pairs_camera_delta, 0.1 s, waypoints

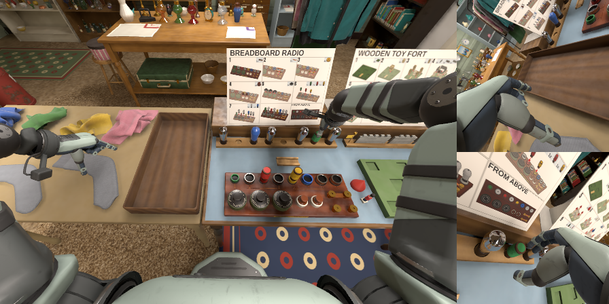R 370 -85 691, -1 59 80, 59 -64 48, 45, tips 12 10 104, 20 68 106, 5 67 105, -8 34 55. L -374 21 503, 0 59 81, -52 69 -51, 61, tips 12 11 103, 13 -89 104, 5 -36 62, -9 -34 55. Base. Camera 1396, 1 -59 -80

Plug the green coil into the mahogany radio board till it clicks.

R: position x=+23 y=-26 z=+20 rotation rx=-0.2 ry=+11.3 rz=+15.3 grip=+1 thumb thumb_x=+0 thumb_y=+0 thumb_z=+0 index index_x=+0 index_y=+0 index_z=+0 middle middle_x=-1 middle_y=+0 middle_z=+0 ring ring_x=+0 ring_y=+0 ring_z=-1 | L: position x=+1 y=+0 z=+0 rotation rx=+0.0 ry=+0.5 rz=+0.3 grip=+1 thumb thumb_x=+0 thumb_y=+0 thumb_z=+0 index index_x=+0 index_y=-1 index_z=+0 middle middle_x=+0 middle_y=+0 middle_z=+0 ring ring_x=+0 ring_y=+0 ring_z=+0 | base forward=+0 left=+0 turn_left=+0.0
